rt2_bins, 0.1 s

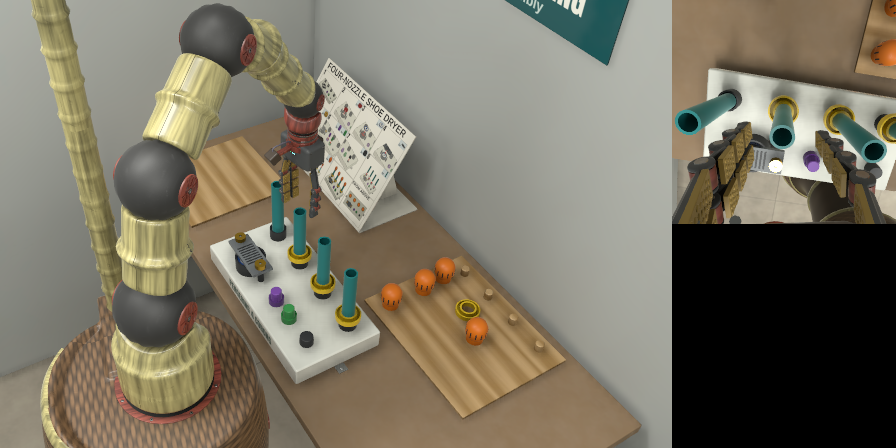R 396 419 1004, 0 0 -100, 42 -91 -1, 66. Base. Camera 27 -809 2144, 25 68 -69, 95 -31 4

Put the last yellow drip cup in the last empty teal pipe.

0 141 119 128 127 127 128 121 128 128 128
